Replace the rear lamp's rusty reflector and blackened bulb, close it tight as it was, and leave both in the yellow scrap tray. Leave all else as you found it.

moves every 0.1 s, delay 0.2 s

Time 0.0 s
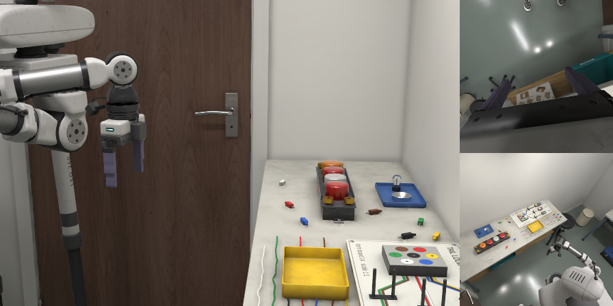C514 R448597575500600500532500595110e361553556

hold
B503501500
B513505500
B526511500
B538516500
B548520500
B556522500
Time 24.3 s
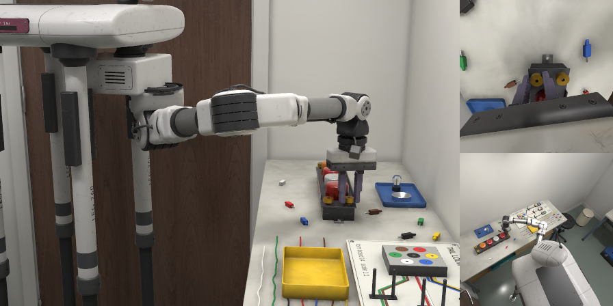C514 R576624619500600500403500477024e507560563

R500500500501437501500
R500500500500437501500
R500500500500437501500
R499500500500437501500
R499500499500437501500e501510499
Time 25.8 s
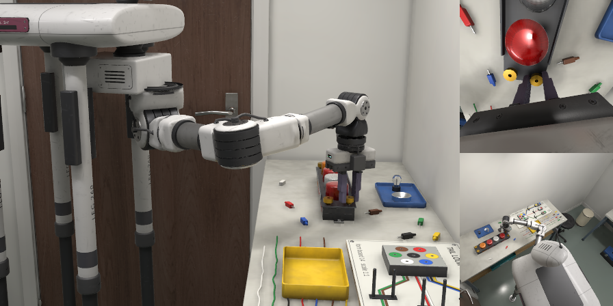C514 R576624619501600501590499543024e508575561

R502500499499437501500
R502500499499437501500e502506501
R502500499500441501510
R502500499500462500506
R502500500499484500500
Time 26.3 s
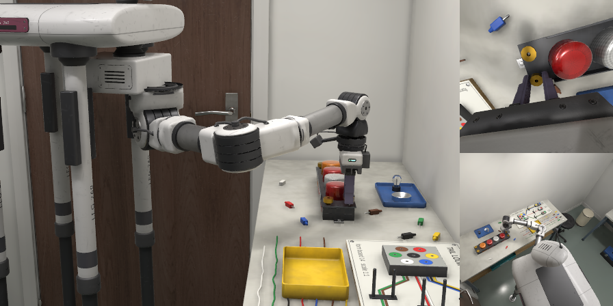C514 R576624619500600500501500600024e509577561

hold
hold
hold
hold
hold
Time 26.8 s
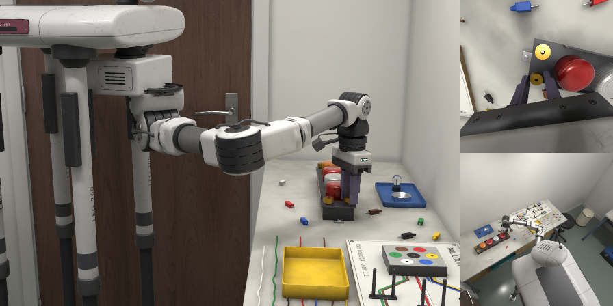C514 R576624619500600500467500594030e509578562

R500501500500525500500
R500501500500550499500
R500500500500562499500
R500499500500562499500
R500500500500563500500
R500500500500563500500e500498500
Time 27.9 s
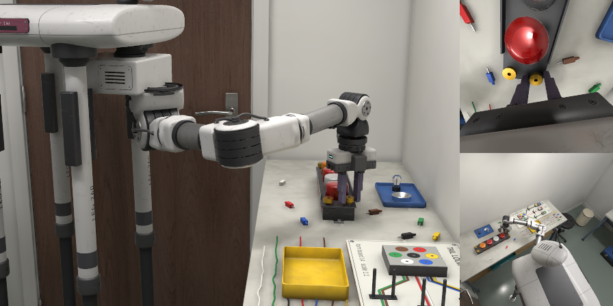C514 R576624619500600500594500534030e509574562

R500500500500563500500
R500500500500563500500
R500500500500563499500
R500500500500563499500e498493500
R500500499500563499500
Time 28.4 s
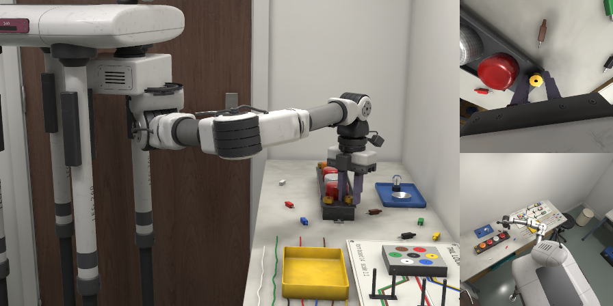C514 R576624619500600500564501423030e508570562

R500500499499563500500
R500499500499563500500
R500499500500563499500e499492501
R500500500500564499500
R500501500500564499500
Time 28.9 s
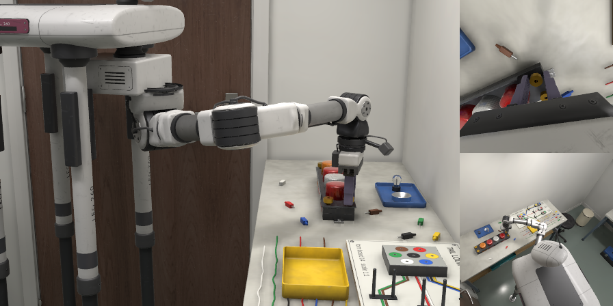C514 R576624619500600500459500409030e507565562

R500500500500563500500
R500499500500562499500
R500500499500559500470
R500500500500538500500
R500500500500511500500
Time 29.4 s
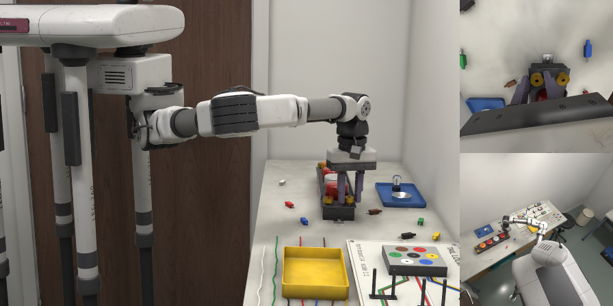C514 R576624619500600500401500486030e507560563

R501500500500477500500
R501499500500452500500e502514497
R501499500500439500500
R501499500500437500500
R501499500500437500500
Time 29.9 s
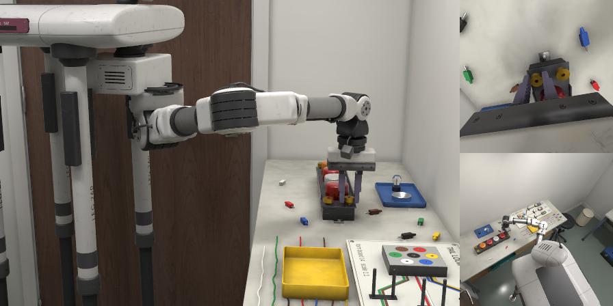C514 R576624619500600500400500509024e507560563

R500498500500437501500
R500498500500437501500
R500498500500437501500
R500498500500437501500e502512499
R500498500500436501500
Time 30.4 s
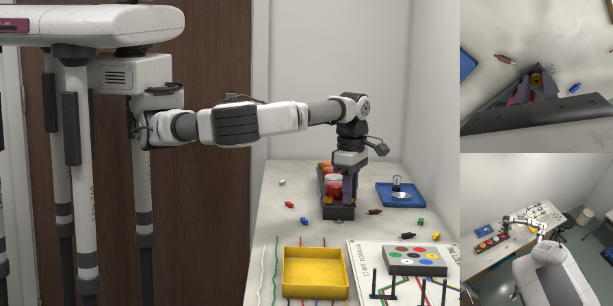C514 R576624619501600500457501409024e507565562

R499498500500436501500
R499498499500437501500
R500498499500437501500
R500498499500437501500
R500498499500437501500
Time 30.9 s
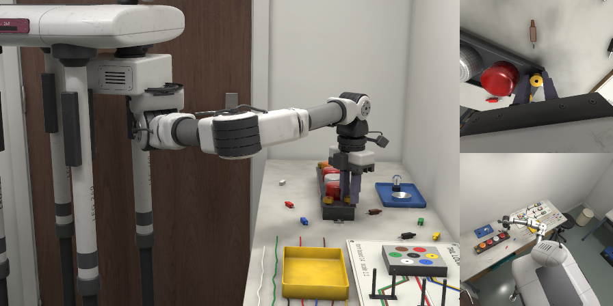C514 R576624619501600501563500422024e508571562

R500498499500437501500e503509501
R500498498500437501500
R500499498500437501500
R501499498499437501500
R501499499499437501500
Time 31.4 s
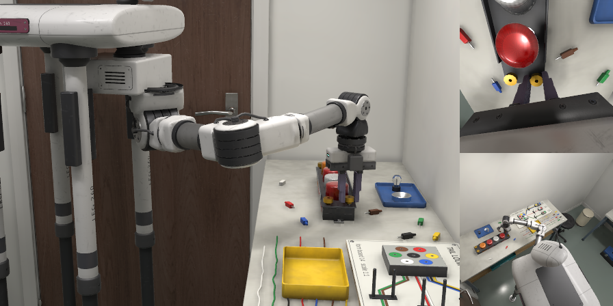C514 R576624619500600501597499523024e508575561

R501499499500437501500
R501499499500437501500
R501499499500437500500e502507501
R501500499500441500500
R501500500500462500500
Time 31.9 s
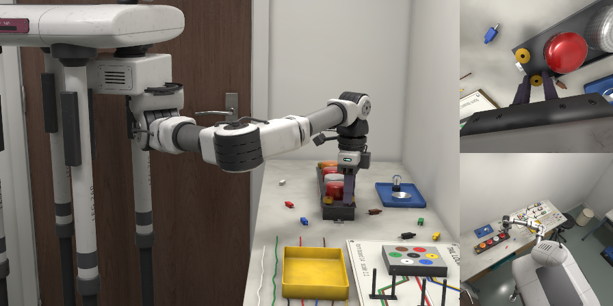C514 R576623619499600501523500597024e509577561

R501501500499484500500
hold
hold
R501495500
R502490500500504499500
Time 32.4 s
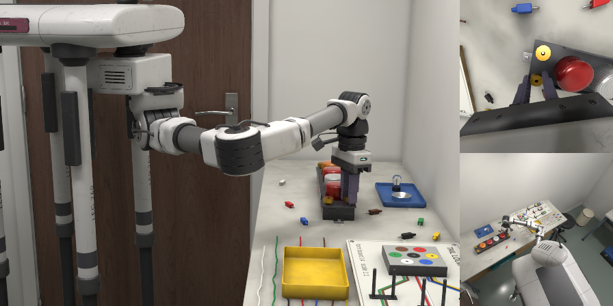C514 R576623619500600499466500594024e509579562

R502488496500517499500
R502489492501532500500e495484498
R502492489501545500500e491474497
R502496490500552499500
R502499490499556499500
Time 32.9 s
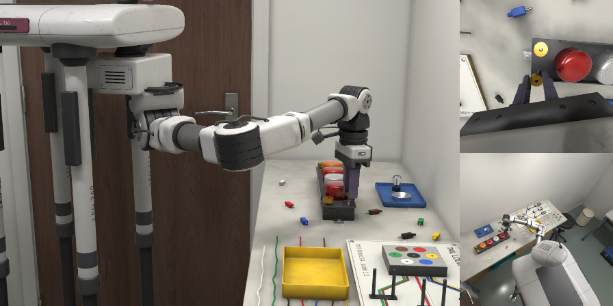C514 R576619617500600500488500599024e509575561

R503499489500556500500
R503499487500556500500
R503500486500556499500
R503501487499556499500
R503502487500556499500
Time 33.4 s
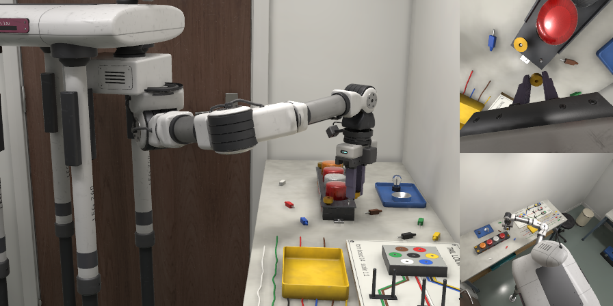C514 R578618611500600500575500567024e505567560

R503503489500556499500
R502505490500555499500
R502511490500546500500
R502517489500537500500
R501526492500527500500
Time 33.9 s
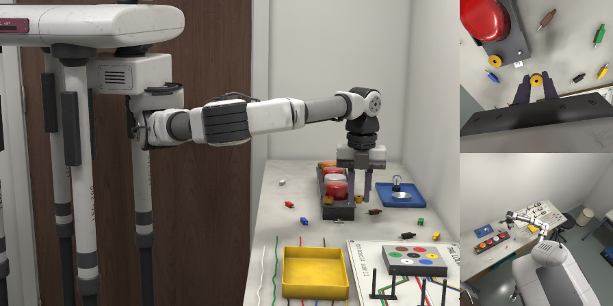C514 R579620605500600500597500474024e503563560

R501532496499519500500
R500528499499511500500
R500519500
R500508500
R500503500
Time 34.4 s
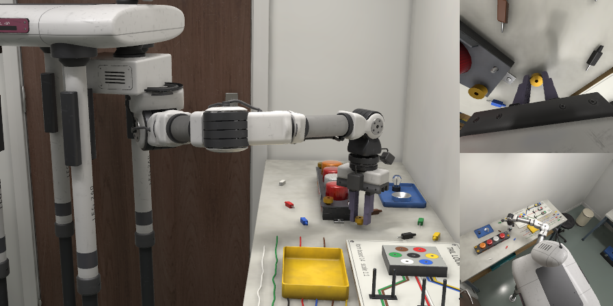C514 R580632602500600500575500434024e503567559

hold
hold
R500500500
hold
hold
hold
R500500500500500500512
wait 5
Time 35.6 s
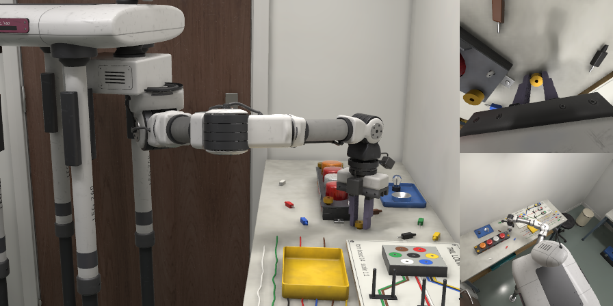C514 R580634602500600500575500434024e503568559

R500495500500502500500
R500480500500507500500
R499467501500511500500
R497460503501513500500
R495466505500517500500
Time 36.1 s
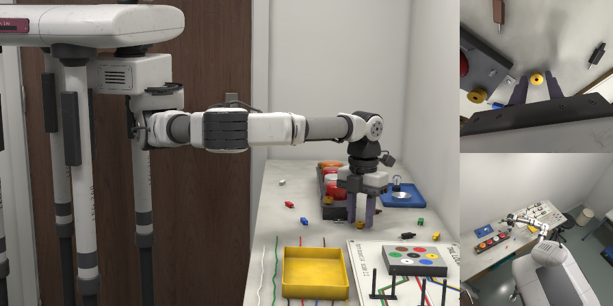C514 R580631602500600500572500431036e502566559

R493477508500527500500
R491488511500538500500
R490494511500547499500
R489497511500552499500
R489499512500554500500e497496500
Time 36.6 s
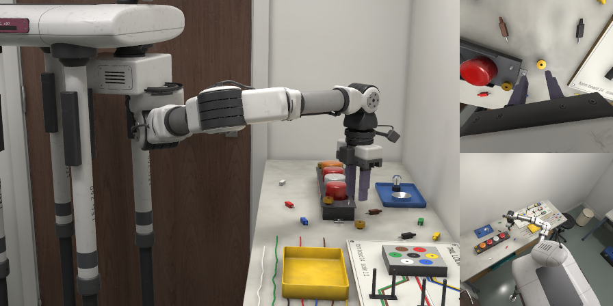C514 R577616605500600500538500408036e500557560

R488500513500555500500e499499500
R488502514500555500500e498497500
R487502514500555500500e499501499
R488502514500554500500e499500499
R489503512500554500500e500505498
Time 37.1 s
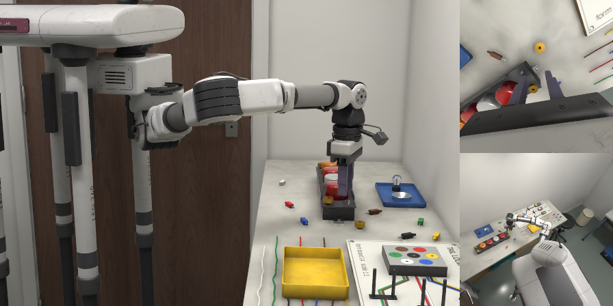C514 R572616611500600500456500410036e498552561

R490503510500555500500e499501499
R491504510500552500500e499496501
R491507511500544500500e499490503
R491509510500532500500e499492503
R495506505500517500500e500496502
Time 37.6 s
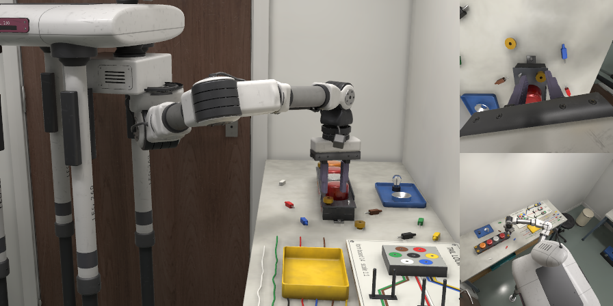C514 R565617618500600500400500494036e498552560

Re499499500
R500500500
R500500500500500500500
hold
R500500500
hold
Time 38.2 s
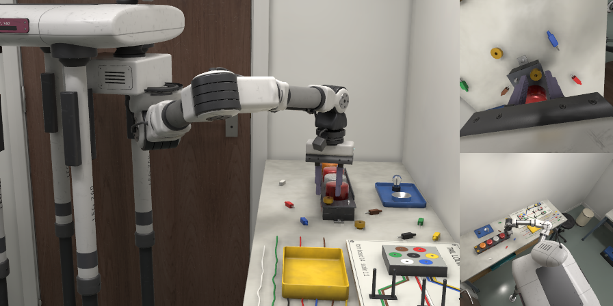C514 R563620620500600500403500523036e497550561

hold
R500509500500503500500
R500517500499505500464
R500515500499504500500
R501506500500502499500
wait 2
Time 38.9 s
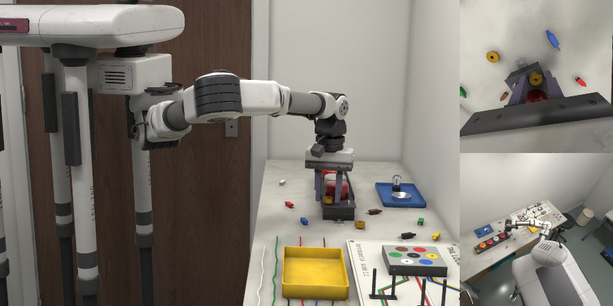C514 R563625621500600500404500528036e499551561

hold
R499500500500496501500
R499500500500475501500
R499500500500452501500
R499500500500440501500e502517495
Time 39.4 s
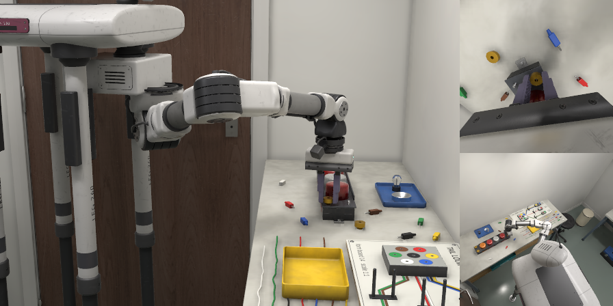C514 R563625621500600500404500527023e498552561

R499500500500437501500
R499500500500437501500
R500500501500437502500
R500500501499437502500e505516498
R500500501499437501500
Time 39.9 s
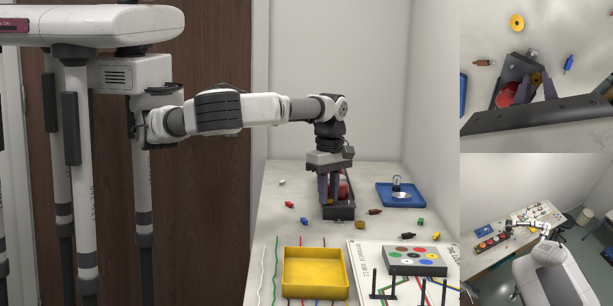C514 R563625620501600500424501435023e499559559

R500500501500437501500
R500500501500437501500
R500500501500436501500
R500500501500436501500
R500500501500437501500e503515499
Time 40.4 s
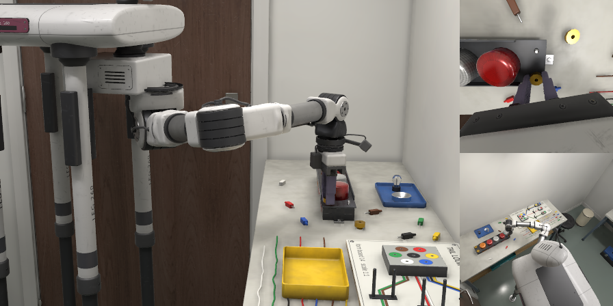C514 R563625620500600500525500403023e500566558

R499500502501437501500
R499500502501437501500
R499500502501437501500
R499500502501436502500
R499500502500436502500
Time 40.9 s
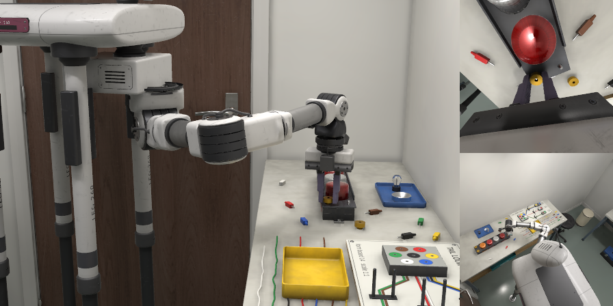C514 R563624620501600499598499480023e501572557

R499500502500437502500
R499500502500437502500e503509501
R499500502500437502500
R499500502500436502500
R499500502500436502500
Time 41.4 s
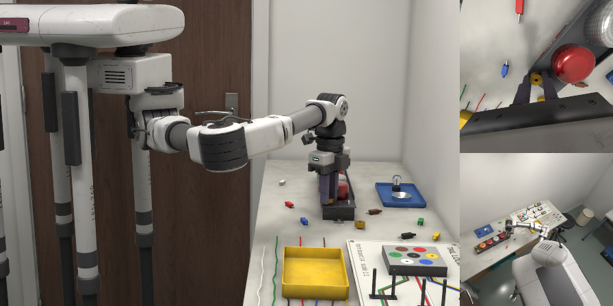C514 R563624620501600500561499579023e501576557

R499500502500441501510
R499500502500461501507
hold
hold
R500500500500500500500
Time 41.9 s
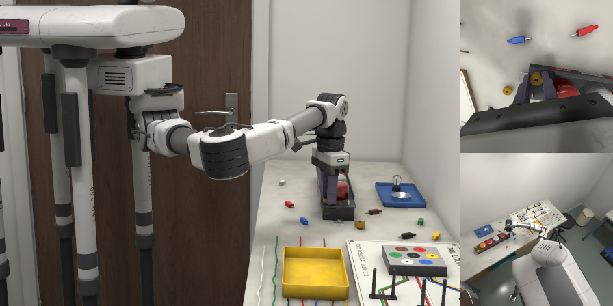C514 R563624620501600500471500596023e502579557

hold
hold
hold
hold
R500500500500525500500
R500500500500549500500e501497501
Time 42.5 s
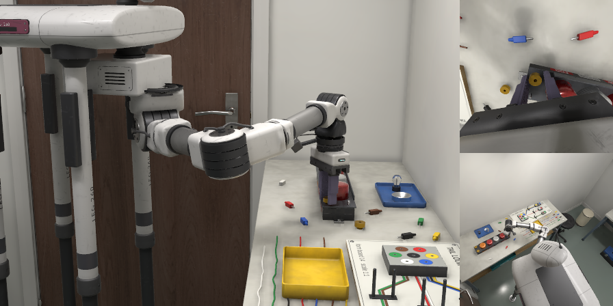C514 R563624621500600500465500594030e502579557

R500500500499562500500
R500501500499563499500
R500501500499563499500
R500500499500562499500
R500499499500563499500
